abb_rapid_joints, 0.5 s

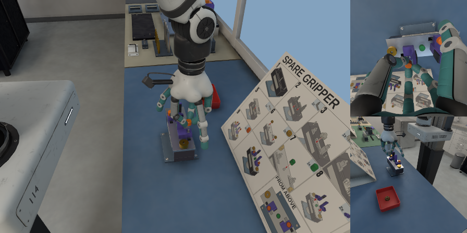R joints -30 20 125 1 35 -5, 426 216 137, 0 0 -100, 82 58 0, 11, tips 0 -13 146, 89 -29 145, 8 11 146, -8 11 146, -90 -29 145. Torso joints 760. Camera 364 -261 548, 4 77 -64, 100 -6 0
MoveAbsJ [-30.3,19.9,124.7,0.6,35.3,-5.4], vmax, fine, tool0;
g_MoveTo 10.8;
Set_thumb [0.0,-12.9,146.1];
Set_index [88.7,-29.1,145.4];
Set_middle [7.9,11.0,146.2];
Set_ring [-8.0,11.2,146.5];
Set_little [-90.1,-29.1,145.0];
Set_torso [760.2];

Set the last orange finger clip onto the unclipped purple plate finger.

MoveAbsJ [-30.3,20.4,124.9,0.7,34.5,-5.6], vmax, fine, tool0;
g_MoveTo 0.0;
Set_thumb [0.0,-1.0,139.0];
Set_index [88.6,-29.2,145.5];
Set_middle [0.3,1.9,139.4];
Set_ring [-0.4,1.9,140.3];
Set_little [-90.0,-28.9,145.1];
